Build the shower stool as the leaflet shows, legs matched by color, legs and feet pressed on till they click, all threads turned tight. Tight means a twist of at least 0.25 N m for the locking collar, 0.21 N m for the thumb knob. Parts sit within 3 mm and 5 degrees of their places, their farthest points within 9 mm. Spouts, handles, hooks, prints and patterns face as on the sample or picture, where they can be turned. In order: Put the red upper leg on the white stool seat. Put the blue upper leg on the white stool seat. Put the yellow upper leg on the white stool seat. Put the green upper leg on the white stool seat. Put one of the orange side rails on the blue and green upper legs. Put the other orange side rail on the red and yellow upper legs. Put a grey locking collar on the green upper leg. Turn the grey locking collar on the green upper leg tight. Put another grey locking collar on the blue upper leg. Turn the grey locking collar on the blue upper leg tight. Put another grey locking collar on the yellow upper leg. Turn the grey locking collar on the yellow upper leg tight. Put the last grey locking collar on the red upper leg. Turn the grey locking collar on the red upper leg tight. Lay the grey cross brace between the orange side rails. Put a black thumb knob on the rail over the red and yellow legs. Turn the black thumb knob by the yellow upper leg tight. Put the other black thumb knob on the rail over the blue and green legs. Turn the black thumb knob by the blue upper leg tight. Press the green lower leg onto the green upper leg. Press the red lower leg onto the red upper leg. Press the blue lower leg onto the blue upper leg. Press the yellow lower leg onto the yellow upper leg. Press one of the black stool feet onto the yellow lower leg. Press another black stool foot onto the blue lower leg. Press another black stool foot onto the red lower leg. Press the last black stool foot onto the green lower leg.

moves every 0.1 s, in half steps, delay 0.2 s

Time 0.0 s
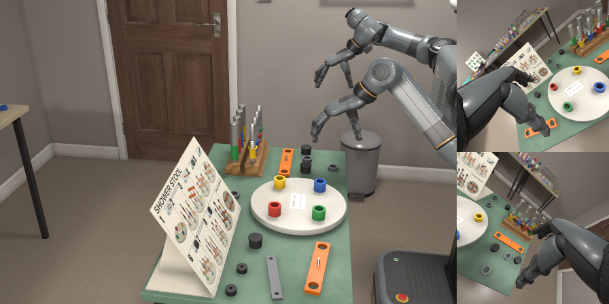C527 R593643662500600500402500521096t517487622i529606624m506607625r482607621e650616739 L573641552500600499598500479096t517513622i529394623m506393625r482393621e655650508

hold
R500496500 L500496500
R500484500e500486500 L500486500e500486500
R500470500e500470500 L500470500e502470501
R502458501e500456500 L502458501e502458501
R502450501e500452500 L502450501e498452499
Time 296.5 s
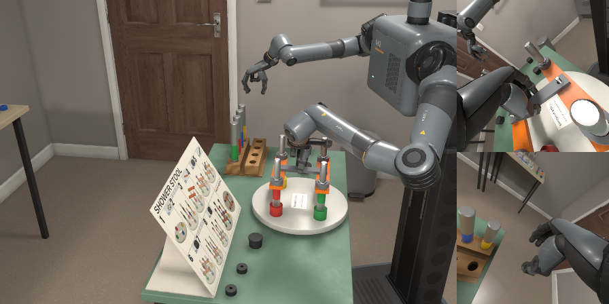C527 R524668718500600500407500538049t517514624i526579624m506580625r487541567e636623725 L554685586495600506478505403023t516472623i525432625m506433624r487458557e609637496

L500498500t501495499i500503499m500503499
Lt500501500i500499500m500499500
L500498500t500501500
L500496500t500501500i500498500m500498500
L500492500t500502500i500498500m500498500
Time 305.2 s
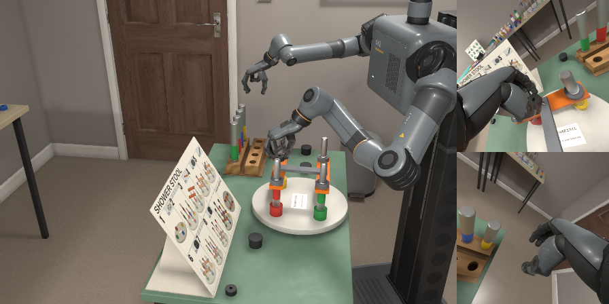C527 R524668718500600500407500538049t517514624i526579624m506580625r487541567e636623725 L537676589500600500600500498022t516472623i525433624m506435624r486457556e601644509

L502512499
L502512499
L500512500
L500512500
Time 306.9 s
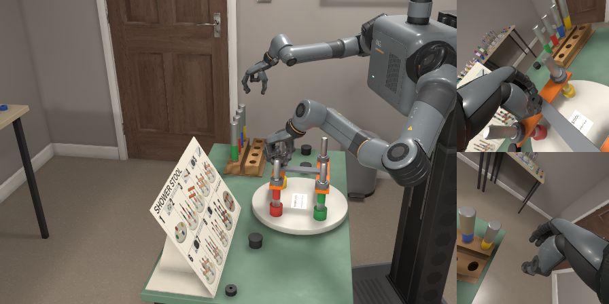C527 R524668718500600500407500538049t517514624i526579624m506580625r487541567e636623725 L537681590500600499579499438022t517472623i525433624m506435624r486457556e602633497

L499502498500600500500
L499502498500602500500
L498502499501602498500
L500502500501604498500
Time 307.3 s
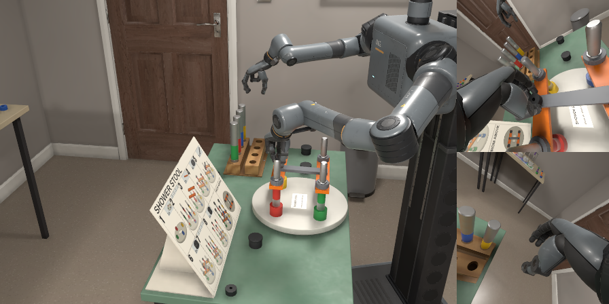C527 R524668718500600500407500538049t517514624i526579624m506580625r487541567e637623725 L537681590499600499514499401022t517472623i525433624m506435624r486457556e590616496

L500502500501604498500
L500502500499604498500
L502502501498604499500
L502502501498604499500
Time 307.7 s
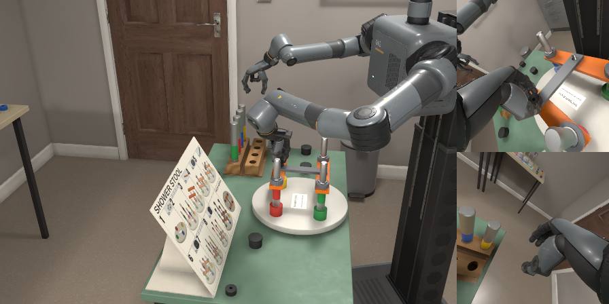C527 R524668718500600500407500538049t517514624i526579624m506580625r487541567e637623725 L537681590499600500442500419022t517472623i525433624m506435624r486457556e579616509

L502500499498604499500t502473490
L502500499498604499500
L502502499498604499500
L505502497498604499500
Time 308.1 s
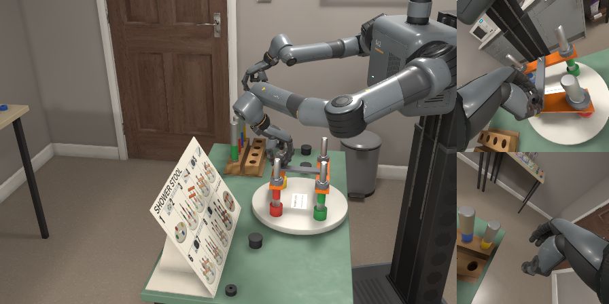C527 R524668718500600500407500538049t517514624i526579624m506580625r487541567e636623725 L537681590499600501402500483022t517473623i525433624m506435624r486457556e570615526

L505500497498602499500
L503500497498598501500
R501498496 L504502495498588501500
R501498496 L504502495498566499500
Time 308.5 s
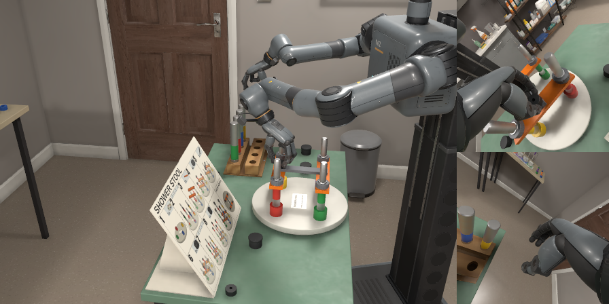C527 R524668718500600500407500538049t517514624i526579624m506580625r487541567e637623725 L537681590500600501417499556022t516473623i525434624m506436624r486457556e567613537

L504502495498532499500i499513496m500510496
hold
hold
hold
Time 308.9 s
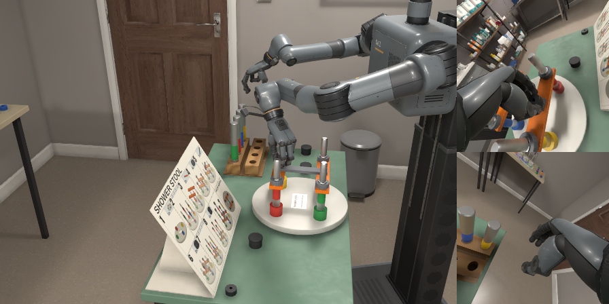C527 R524668718500600500408500538049t517514624i526579624m506580625r487541567e636623725 L537681590500600501452499587022t516474623i525434624m506436624r486457556e566611538

L503500497t502484496i500507498m500505498
L504498495t500499500i500501500m500501500e495484503
L504496495t500501500i500499500m500499500e493476502
L504494495498494499500t500501500i500498500m500498500e495478503
L501496496498468499500t500500499i500497500m500497500e493466508
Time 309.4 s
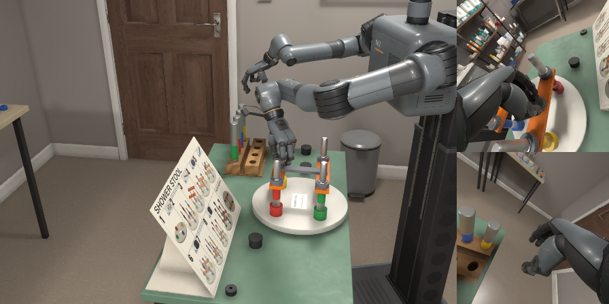C527 R524668718500600500407500538049t517514624i526579624m506580625r487541567e636623725 L537681590500600500452500588025t516476624i525434624m506436624r486457556e565609538

R500500500 L501498498500440500500t500500499i500497500m500497500e494472506
L500498500499414502500t501504499i501492500m500491500r500501503
L498498499499398502500i501494500r500502506
R501498498 L498500499502394501500r500503507e507512464
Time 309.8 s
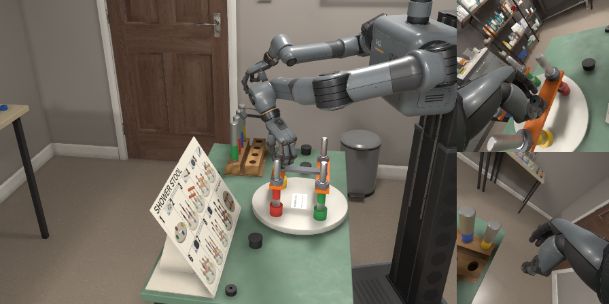C527 R524668718500600500407500538049t517514624i526579624m506580625r487541567e636623725 L537680590500600500427500569032t515480623i526431624m506432624r486458556e564604539

L500500500502394501500t501500500r500501506
L499500502500394500500i500499500r500500504
L499500502500394500500r500499503e525506426
L500500500502392501500
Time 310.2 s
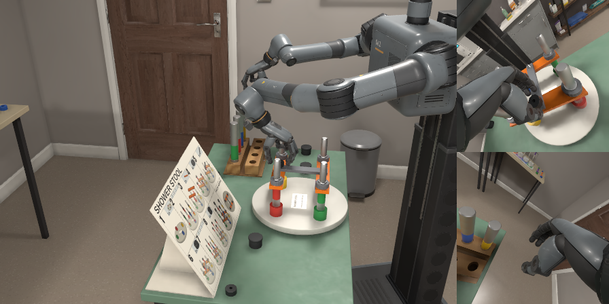C527 R524668718500600500407500538049t517514624i526579624m506580625r487541567e636623725 L537680590499600499400499497041t517483623i526425624m506425624r487460564e566606532

L501500498502392501500r500500501e540496410
L499500498502394501500
L501500498502394501500
R500500500 L501500498502400501500e547474429
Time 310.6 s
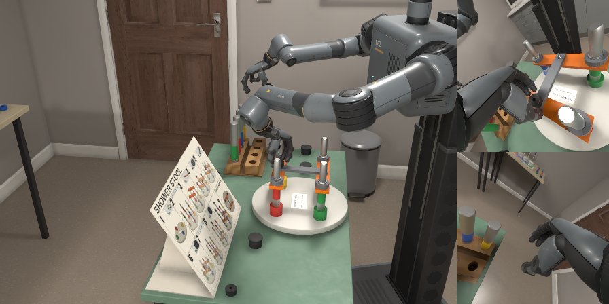C527 R524668718500600500407500538049t517514624i526579624m506580625r487541567e636623725 L537680590500600499433499426041t517482623i526425624m506425624r487460567e573607515

L501498498501406502500
L500498500501412502500
L503500503502420501500e539510462
L505500504502424501500e545552468
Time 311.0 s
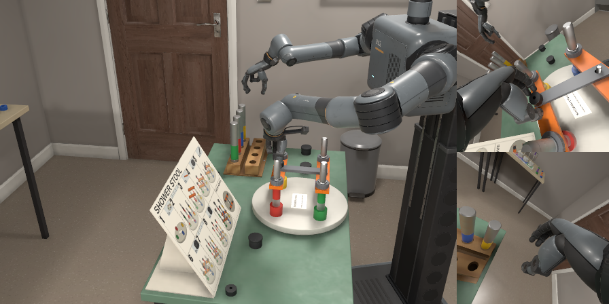C527 R524668718500600500407500538049t517514624i526579624m506580625r487541567e636623725 L536680589500600498501498400041t517482623i526425624m506425624r487460567e582602500

L505500504502420501500e556590475
L503498503501412502500
L502498501501404504500
L501498502499398504500
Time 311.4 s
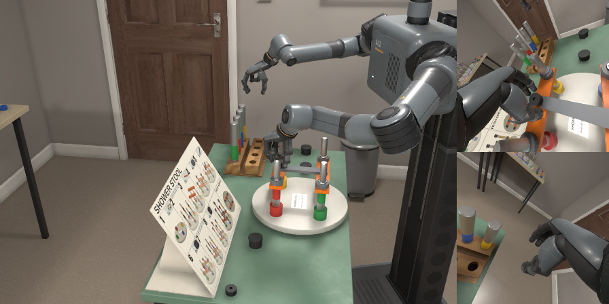C527 R524668718500600500407500538049t517514624i526579624m506580625r487541567e636623725 L537681589502600499558498418041t517482623i526425624m506425624r487460567e591611493

L501500502499394502500
L499498504499394504500e490576568
L499498502497402503500
L499498502498416501500e474542572
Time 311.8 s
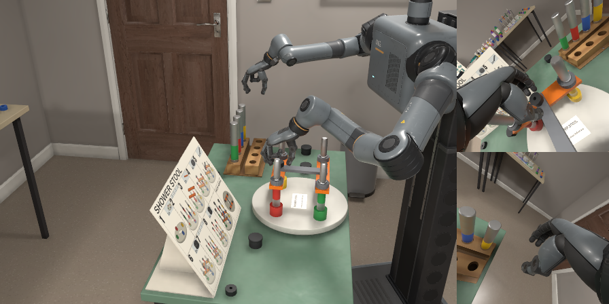C527 R524668718500600500407500538049t517514624i526579624m506580625r487541567e636623725 L537681589501600500598499482041t517482623i526425624m506425624r487460567e597630499

L502498501499442502500
L502496501498474501500
L502498501
hold
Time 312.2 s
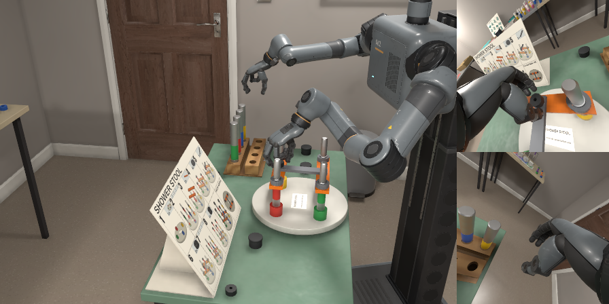C527 R524668718500600500407500538049t517514624i526579624m506580625r487541567e636623725 L537680589500600500594500534041t517482623i526425624m506425624r487460567e593640512

hold
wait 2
L499500502
hold
hold
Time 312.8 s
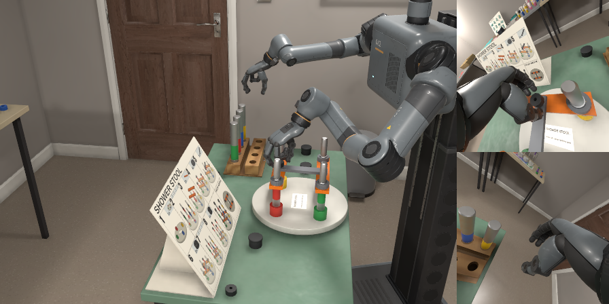C527 R524668718500600500407500538049t517514624i526579624m506580625r487541567e636623725 L537680589500600499594500535041t517482623i526425624m506425624r487460567e593641513

hold
L501502502500502500500t500495500i500505500m500506500
L501502504500508500500t500489500i499510500m500511500
L501502502500514500500t500489500i499511500m500511500
L502502501502520501500i500504500m500501500
L504502501502534501500t500502500i500499500m500501499
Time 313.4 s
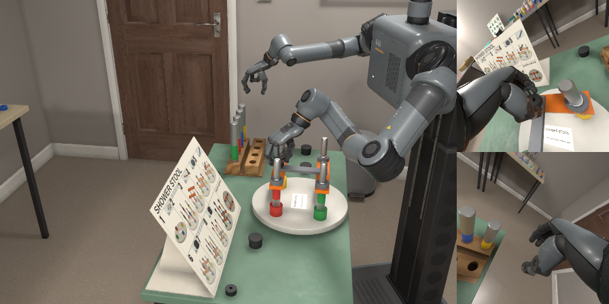C527 R524668718500600500407500538049t517514624i526579624m506580625r487541567e636623725 L537680590500600499595500531027t517475623i526431624m506432625r487460567e593641513

L504502501500556500500t501484495i499508497m500509496r500500498
L502502501501576498500t503469487i499518494m500518492r500500497
L502502499501592498500t505461481i498522492m500523490r500500497
L502500499502600499500r500500497
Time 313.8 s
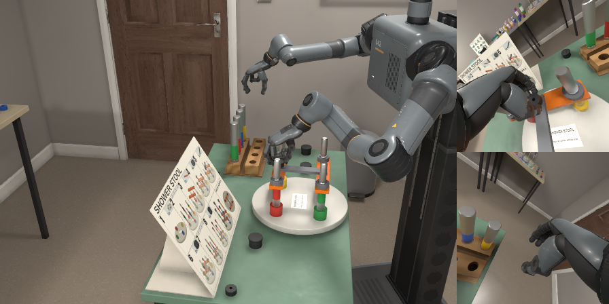C527 R524668718500600500407500538049t517514624i526579624m506580625r487541567e636623725 L537681590500600499600500498023t517472623i525433624m506432624r487460565e594636506

L502500499502602499500t505462482i498521493m500523490r500500497
L501500498501602498500r500500497
L501502496501602498500t504464483m500522490r500500497
L499502496501600498500t504466485i498519494m500521492
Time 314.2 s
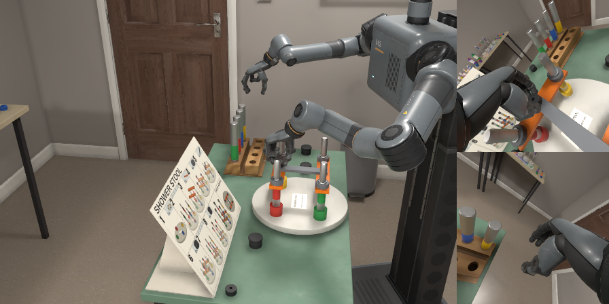C527 R524668718500600500407500538049t517514624i526579624m506580625r487541567e636623725 L537681590500600499572499430021t517471622i525434624m506433624r487460562e596622494

L497502495501600498500t503469486i499517494m500519492r500499497
L497502495500602500500t503471488i499516495m500518493
L497502497499604498500t503473489i499515495m500517493
L497502497499604498500t502474490r500499499
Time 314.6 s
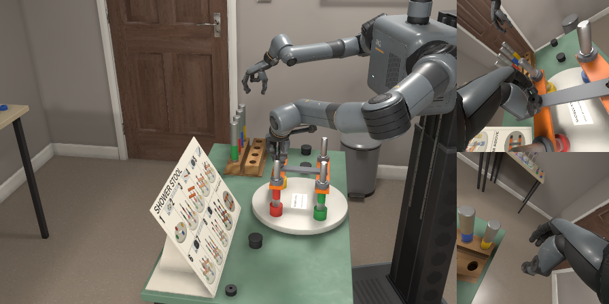C527 R524668718500600500408500538049t517514624i526579624m506580625r487541567e636623725 L537681590499600499504499400021t517471623i525434624m506433624r487459558e586604496

L497502497499604498500t502475491i499514496m500516494
L499502498499606498500r500499499
L499502498496604499500
L499502498496604499500
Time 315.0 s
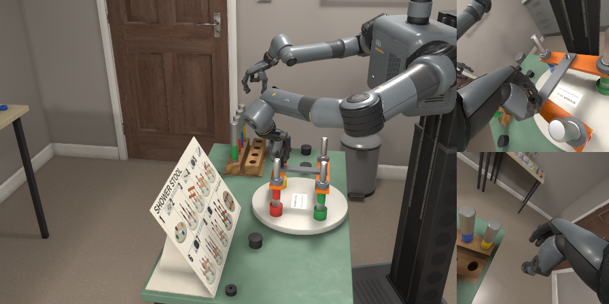C527 R524668718500600500407500538049t517514624i526579624m506580625r487541567e636623725 L537681590499600501433500426021t518471623i525433624m506433624r487458557e576608510

L499502498496604499500
L499502498498602499500
L499502498498602501500
L499500498498604501500
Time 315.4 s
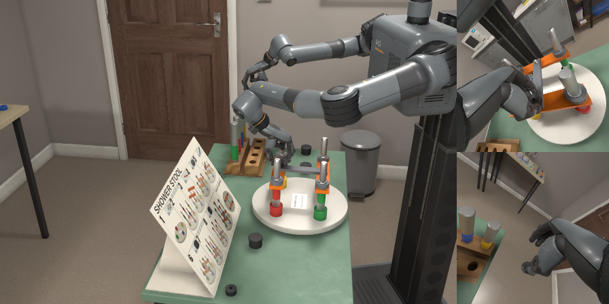C527 R524668718500600500407500538049t517514624i526579624m506580625r487541567e636623725 L537681590500600501400500495022t517472623i525434624m506433624r486457556e568610528

L498502499498604499500
L498502499498594499500
L499500498498582499500
L499502498500556500500
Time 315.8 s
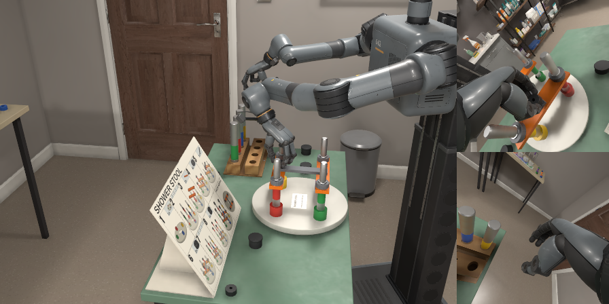C527 R524668718500600500407500538049t517514624i526579624m506580625r487541567e636623725 L536681590500600500424500566022t517472623i525434624m506433624r486457556e565609538

L499502498499524502500
hold
Lt502475491i499512496m500514495
L498500499500500500500t502476492i499511497m500513495
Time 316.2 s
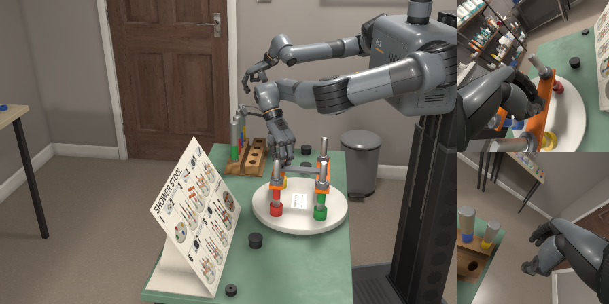C527 R524668718500600500407500538049t517514624i526579624m506580625r487541567e636623725 L537681590500600500450500587022t517472623i525435624m506434624r486457556e565607540

Lt501488497i500505499m500507498
L499500498500498500500t501500500i500501500m500501500e497488503
L499498498t500501500i500499500m500499500e498484501
Lt500501500i500498500m500498500e498484501
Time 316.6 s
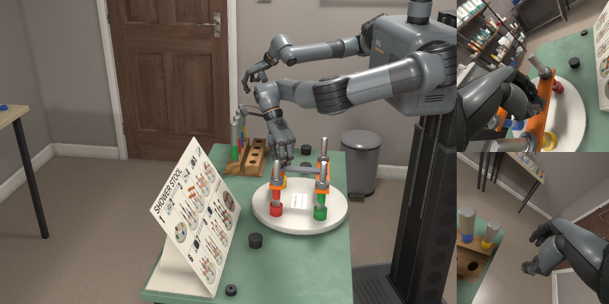C527 R524668718500600500407500538049t517514624i526579624m506580625r487541567e636623725 L537681590500600500451500587023t517473623i525434625m506433625r486457556e565607540

L499498498500478500500t500501500i500498500m500498500e497482503
L499498498500448500500t500502500i500497500m500497500
L500500500502422501500t501508500i501493500m500493500r500501504e503508490
L502502501502406501500t501507500r500502506
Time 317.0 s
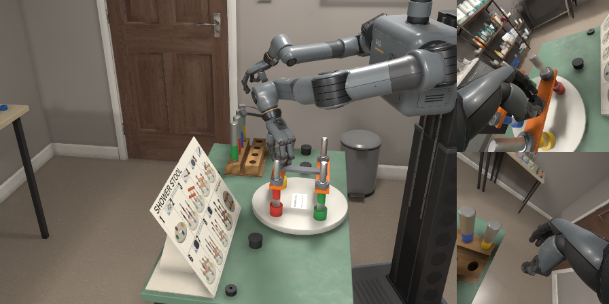C527 R524668718500600500407500538049t517514624i526579624m506580625r487541567e636623725 L536680590500600499441500581028t516476623i525432625m506431625r486457556e564603541

L501500498500396500500t500504500i500495500r500503507e506510466
L501500496500394500500r500501506
L501498498502392501500r500500504
L502500499502392501500e524506422
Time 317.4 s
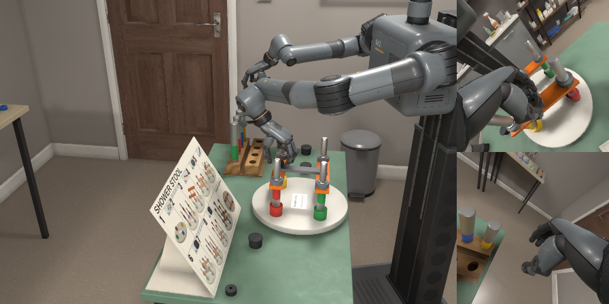C527 R524668718500600500407500538049t517514624i526579624m506580625r487541567e636623725 L536681590500600499402500522041t517482623i526425625m506424625r487460563e565605537

L502500499502394501500r500500501
L502500499502392501500r500500501e538498411
L502500499502394501500
L502500499502394501500e549484415
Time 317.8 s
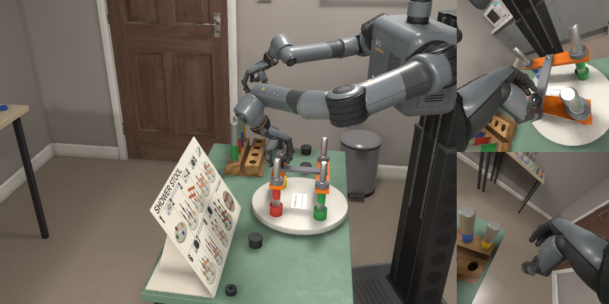C527 R524668718500600500407500538049t517514624i526579624m506580625r487541567e636623725 L536681590500600499417499445041t517482623i526425625m506424625r487460566e570607521

L504500501502398501500
L504500501501408502500
L502498501501416502500
L504498501502420501500e534492462
